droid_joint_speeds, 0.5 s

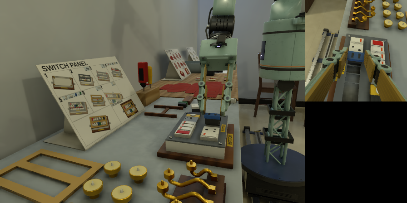R joints -64 66 105 -32 -36 7, 344 894 119, -1 70 -72, 100 1 0, 43. Torso joints 345. Base. Camera 284 1505 304, 38 -89 -26, -92 -38 -5

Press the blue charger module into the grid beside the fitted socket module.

[0.00, 0.03, -0.02, 0.01, -0.01, -0.01, 0.80, 0.000, 0.000, 0.000, 0.000]
